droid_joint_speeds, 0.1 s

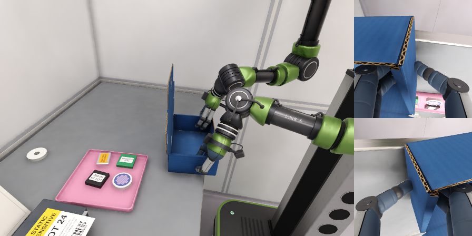R joints -34 -13 107 -33 -89 -56, 413 -60 38, 34 28 -90, -16 96 24, 3, tips 0 -7 141, 12 13 144, -12 13 145. L joints -23 -20 112 -41 -88 -60, 396 177 36, 38 -8 -92, 3 100 -8, 3, tips 0 8 143, 12 -13 146, -12 -11 146. Torso joints 752. Base. Camera 412 665 512, 11 -84 -53, -98 -17 6

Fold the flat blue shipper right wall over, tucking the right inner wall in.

[-0.34, 0.18, -0.21, -0.44, -0.46, 0.30, 1.00, 0.000, 0.000, 0.000, 0.000, 0.000, 0.000, 0.000, 0.000, 0.000, 0.00, 0.00, 0.00, 0.00, 0.00, 0.00, 1.00, 0.000, 0.000, 0.000, 0.000, 0.000, 0.000, 0.000, 0.000, 0.000, 0.000, 0.000, 0.000, 0.00]
